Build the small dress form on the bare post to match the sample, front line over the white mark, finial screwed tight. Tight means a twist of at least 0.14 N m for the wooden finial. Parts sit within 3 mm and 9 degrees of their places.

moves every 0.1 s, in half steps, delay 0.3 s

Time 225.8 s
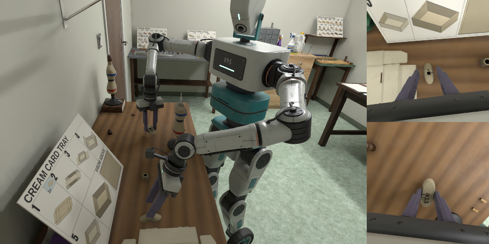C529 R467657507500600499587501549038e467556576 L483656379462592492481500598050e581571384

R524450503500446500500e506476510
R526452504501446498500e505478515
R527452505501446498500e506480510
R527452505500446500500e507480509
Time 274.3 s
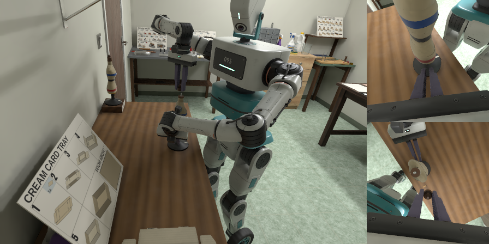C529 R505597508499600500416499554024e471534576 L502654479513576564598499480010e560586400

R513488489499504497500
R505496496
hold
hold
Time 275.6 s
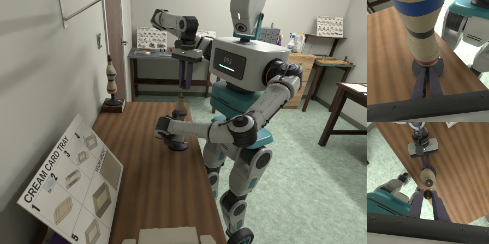C529 R507591494500600501418500557024e473527561 L502660483518574565597499474010e555591406

R500516500 L500508500
R502510501 L500508500
R500504500 L500510500
R498502499 L500510500500500500500
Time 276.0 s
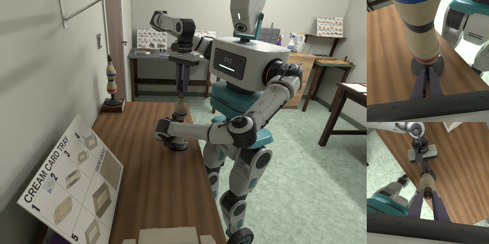C529 R505593491500600500418500557024e472528558 L502662483518574565597500474010e555592407

hold
hold
R496502502
hold
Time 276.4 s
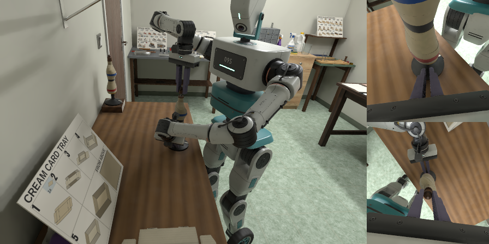C529 R505595491500600500418500557024e472529558 L502662483518574565596500474011e555592407

R501500498
R506500494
R501500494
R498500496
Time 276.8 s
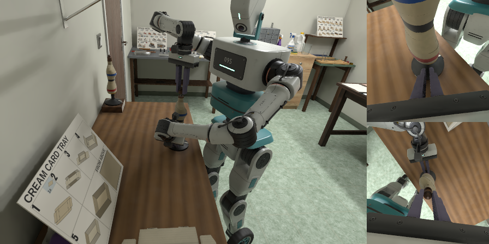C529 R504595491500600500418500557024e472529559 L502662483518574565596500474011e555592407

R500500500
R504500505
R503500502
R501498498
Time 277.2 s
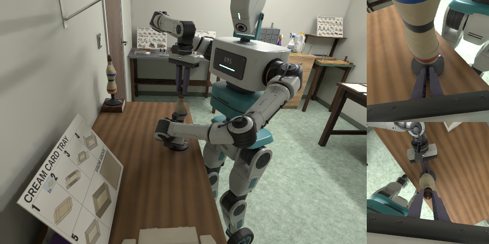C529 R505595491500600501418499557024e472529558 L502662483518574565596500474011e555592407

hold
R501500498
hold
hold
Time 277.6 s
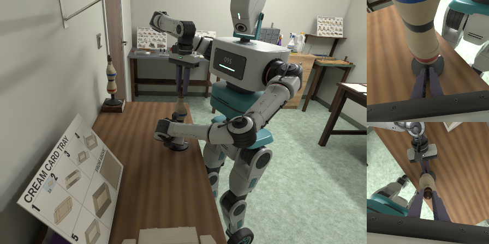C529 R505595491500600500418500557024e472529558 L502662483518574565596500474011e555592407

R501506498
R501510498
R501512498
R501508498501506498500
R501504498501540498500e505486503
R501502498500578500500
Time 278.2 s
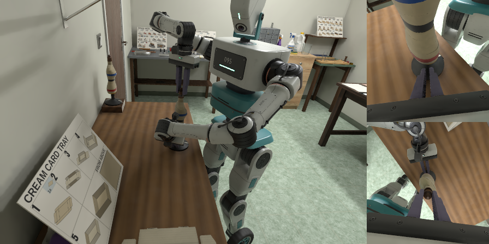C529 R505596491500600500418499557024e472530558 L502662483518574565596500474011e555592407

R501502498500598500500
R501502498500600500500
R501502498500600500500
R501502498500600500500
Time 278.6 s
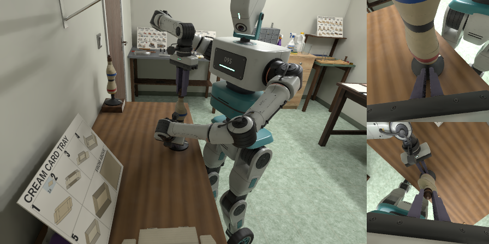C529 R505597491500600501438499579024e473527558 L502662483518574565596500474011e555592407

R501504498500602500500e519468504
R503504499500600500500
R503504499500600500500
R502504501500592500500
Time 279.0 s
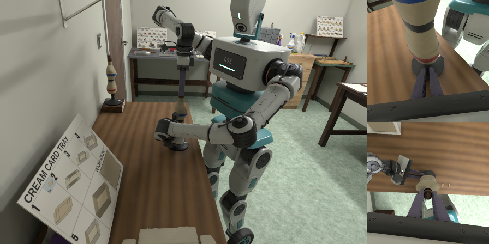C529 R505597491500600500509500600024e475522559 L502662483518574565596500474011e555592407

R502504501501558498500
R502502501501522498500
hold
hold
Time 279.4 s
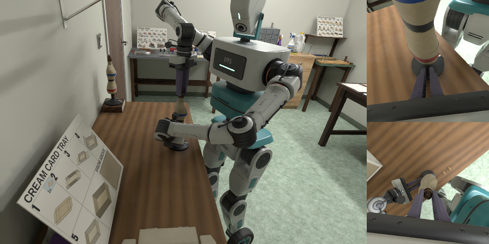C529 R505597491500600500573500568024e479516560 L502662483518574565596500474011e555592407

R502502501501498498515
R502502501501498498511
hold
hold
R500502500500500500500
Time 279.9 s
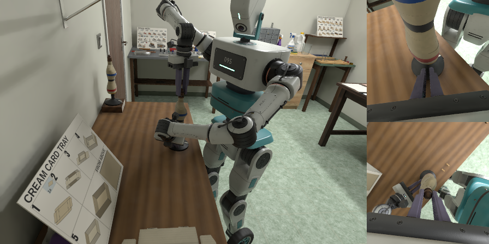C529 R505597491500600500580500561024e480515560 L502662483518574565596500474011e555592407

hold
R498500499500492500500
R498500499500452500500
R498500499500408500500
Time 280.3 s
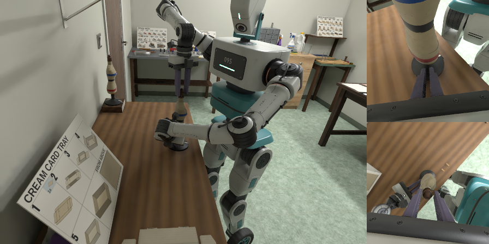C529 R505597491500600500580500560035e480515560 L502662483518574565596500474011e555592407

R500502500500388500500
R500502500500386500500e482528494
R499502502500386500500
R498500499500384500500
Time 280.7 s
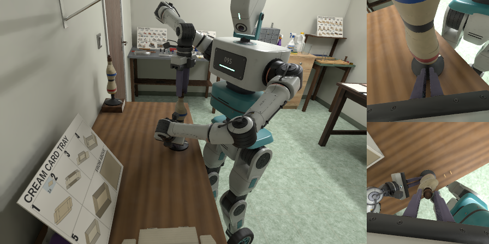C529 R505597491500600500553500585035e478518560 L502662483518574565596500474011e555592407

R498500499500384500500
R498502499500386500500
R499502502500386500500e489526496
R500502500500386500500
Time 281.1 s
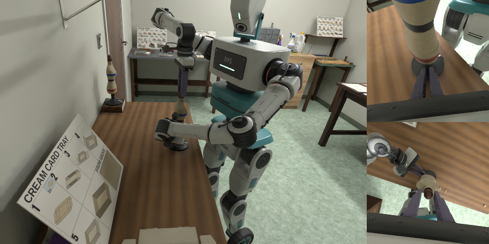C529 R505597491500600500470500595035e474525559 L502662483518574565596500474011e555592407

R500500500501386498500
R498500499501384498500e491524495
R498500499498384499500
R500502500498386499500
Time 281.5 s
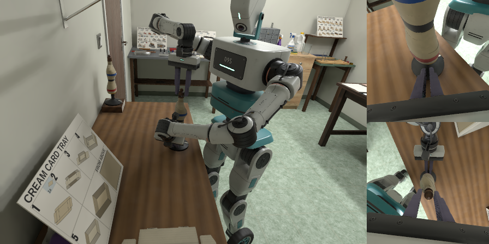C529 R505597491500600500404500528035e471531557 L502662483518574565596500474010e555592407

R499502502500386500500
R500500500500384500500
R498500499500384500500e495520492
R498502499500386500500
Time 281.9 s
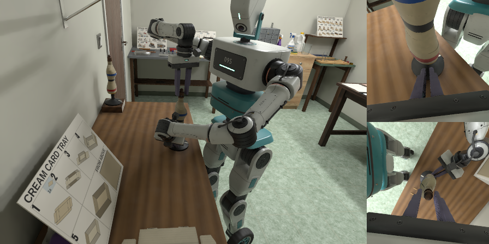C529 R505597491500600500417500445035e469537556 L502662483518574565596500474011e555592407

R500502500500386500500
R499500502500386500500e497520494
R499500502500386500500e501496503
R498500499500392500465
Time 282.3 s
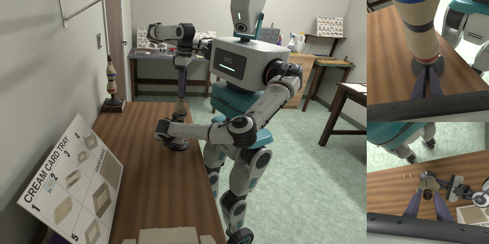C529 R505597491500600500478500402035e468543555 L502662483518574565596500474011e555592407

R498500499500432500500
hold
hold
hold
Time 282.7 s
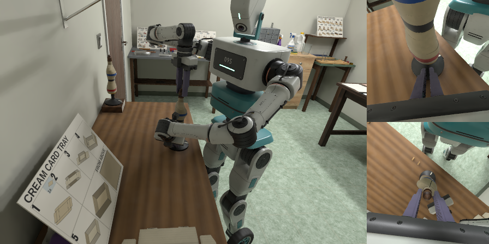C529 R505597491500600500564500423035e467545554 L502662483518574565596500474010e555592407

R501500498500500500500
R501500498500508500500e502492501
R501502498500548500500e502486504
R501502498500592500500
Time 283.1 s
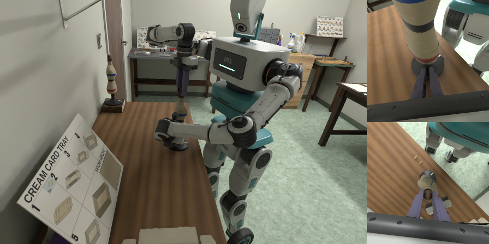C529 R505597491500600500567500425024e467546554 L502662483518574565596500474011e555592407

R501502498500612500500
R501502498500616500500e507470509
R501502498500616500500
R500502500500616500500
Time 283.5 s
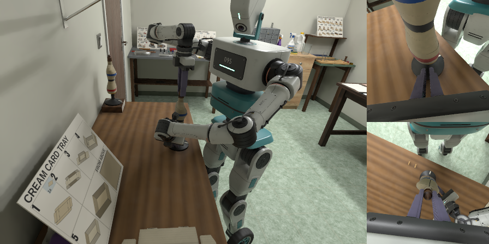C529 R505597491500600500537500407024e467543555 L502662483518574565596500474011e555592407

R500502500501614498500
R500502500501614498500e509472508
R502502501500616500500
R502502501500616500500
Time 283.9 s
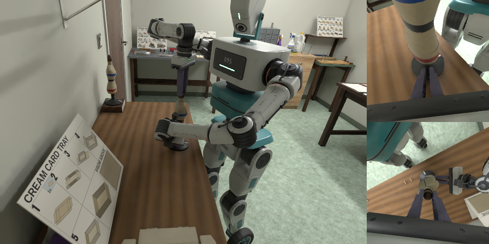C529 R505597491500600500443500418024e469537556 L502662483518574565596500474011e555592407

R502502501500614500500
R502502501501614498500e511472504
R502502501501616498500
R502502501500616500500
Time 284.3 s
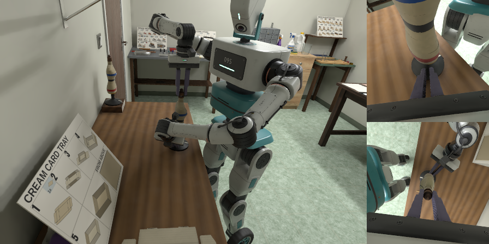C529 R505597491500600500402500480024e471531558 L502662483518574565596500474011e555592407

R503502502500614500500e516468505
R504502500501614498500
R504502500501614498500
R504502500501614498500
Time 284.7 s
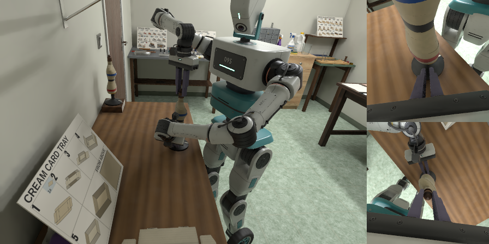C529 R504597491500600500422500562024e474525559 L502662483518574565596500474011e555592407

R503502499501614498500e524464503
R503502499501616498500
R503502499500616500500
R503502499500606500500
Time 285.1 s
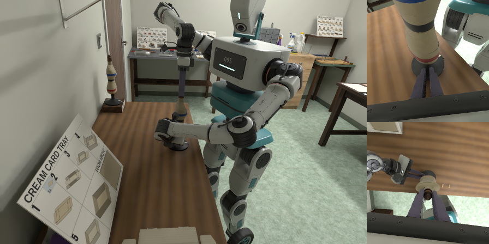C529 R504597491500600500507500600024e477519560 L502662483518574565596500474011e555592407

R503502499501566498500
R503502499501524498500
hold
hold
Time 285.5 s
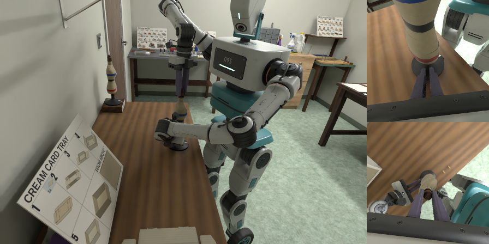C529 R505597491500600500577500564024e483511560 L502662483518574565596500474011e555592407

R500500500500500500500
hold
hold
hold
R500500500500500500500
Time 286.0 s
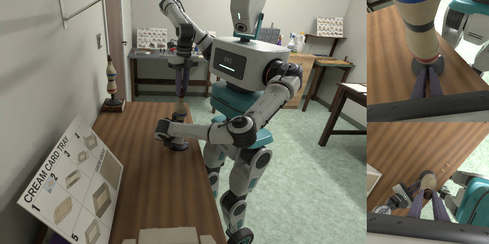C529 R504597491500600500580500560024e484510561 L502662483518574565596500474011e555592407

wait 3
R500500500500500500515
R500500500500500500511
hold
hold
R498500499500498500500
R498502499501466498500
R501502498501420498500
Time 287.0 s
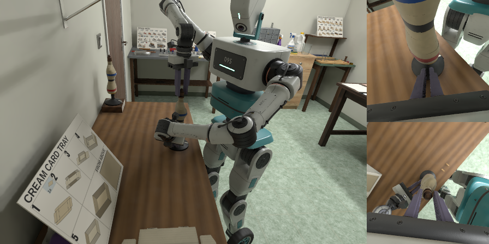C529 R505597491500600500581500559035e484510561 L502662483518574565596500474010e555592407

R501502498500394500500
R501502498500386500500
R500502500500384500500
R498500499498386499500e482530499
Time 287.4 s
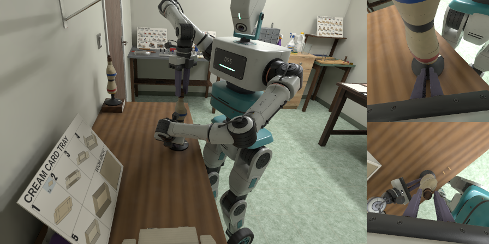C529 R505597491501600500560499580035e481513560 L502662483518574565596500474010e555592407

R498500499498386499500
R500500500500386500500
R500502500500384500500
R498502499500384500500e487526495
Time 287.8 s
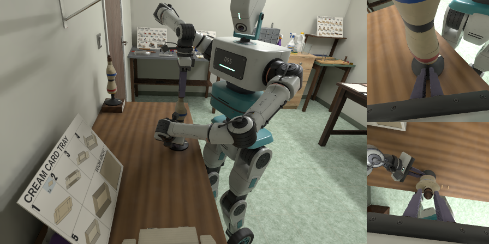C529 R505597491500600500489500599035e476520560 L502662483518574565596500474010e555592407

R498502499500386500500
R500500500500386500500
R500500500501386498500
R498500499501386498500e490526494
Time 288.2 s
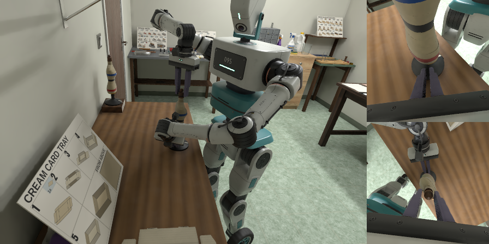C529 R505597491500600500411500546035e473527558 L502662483518574565596500474010e555592407

R498502499498384499500
R500502500498384499500
R499502502500386500500e494522494
R500500500500386500500
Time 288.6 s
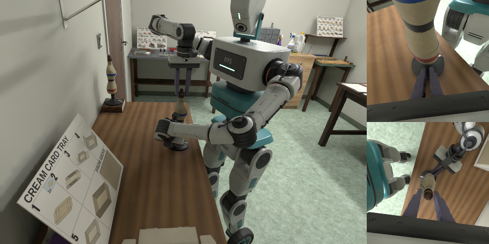C529 R505597491500600501407500462035e470533557 L502662483518574565596500474010e555592407

R500500500500384500500
R497500501500384500500
R498502499500386500500e495520492
R498502499500386500465
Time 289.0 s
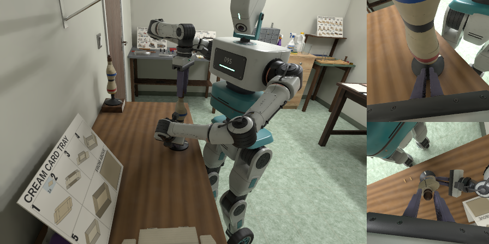C529 R505597491500600500459500409035e468539556 L502662483518574565596500474010e555592407

R500500500500416500500
R500500500500462500500
hold
hold
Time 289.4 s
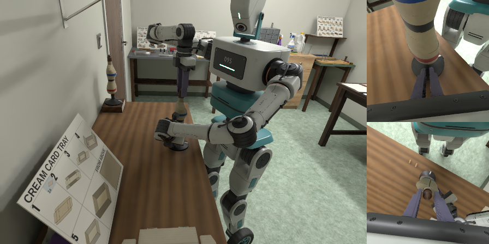C529 R505597491500600500553500415035e467544555 L502662483518574565596500474010e555592407

hold
hold
R501500498500530500500
R501500498500578500500
R501502498500608500500e506474506
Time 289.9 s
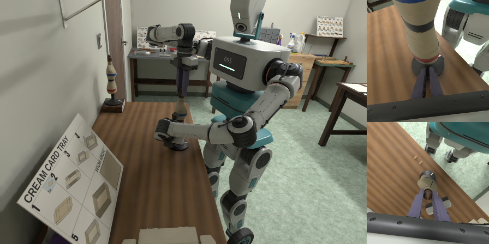C529 R505597491500600500567500426024e467545554 L502662483518574565596500474010e555592407

R501502498500616500500
R501502498501616498500
R500502500501614498500
R500502500500614500500e508472507
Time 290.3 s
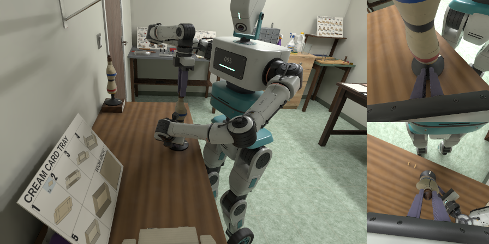C529 R505597491500600500524500403024e468542555 L502662483518574565596500474011e555592407

R500502500500616500500
R500502500501616498500
R500502500501614498500e510472506
R502502501500614500500
